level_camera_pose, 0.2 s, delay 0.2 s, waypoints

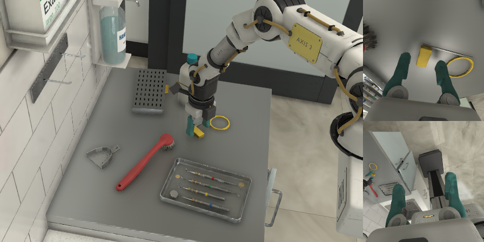R 611 526 972, 0 100 0, 97 0 -25, 72. L 106 952 994, 1 100 0, 76 0 65, 45. Camera 982, 4 68 73, 100 -6 0
R653632493500600500597500475072 L527738498501600500576500565045

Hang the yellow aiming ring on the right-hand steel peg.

L526742499500600500577500564012
